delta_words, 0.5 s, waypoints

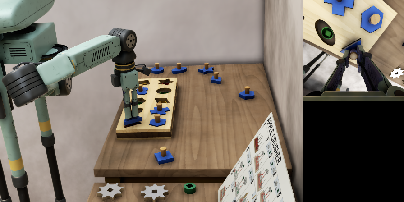R -124 665 1421, 0 100 0, 41 0 -91, 17. Base. Camera 751, -3 41 91, 100 8 0

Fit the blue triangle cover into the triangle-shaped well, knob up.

R down 13 cw 1 close 17 B500500500
